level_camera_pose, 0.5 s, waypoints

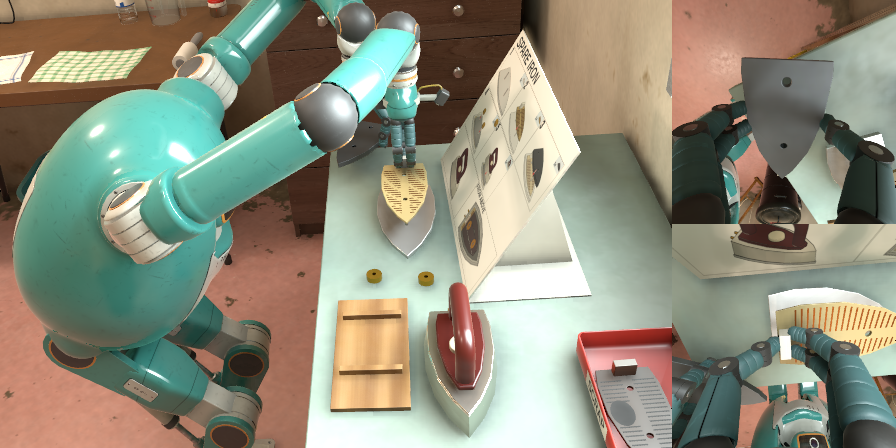R 55 748 1214, 0 100 -6, -4 -6 -100, 5, tips 0 -10 144, 12 12 146, -12 12 146. L -22 773 1347, -3 100 -3, 88 1 -48, 74, tips 0 47 145, 12 -45 147, -12 -42 147. Base. Camera 830, -6 59 81, 100 9 0
R514687553500600494496494400005t500500500i500500500m500500500 L495693587497600497588501452074t500500500i500500500m500500500 B500500500

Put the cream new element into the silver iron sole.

R514694553500600494495494400000t500529482i500476488m500476488 L495693587497600497588501453059t500459490i500534494m500532493 B501500500
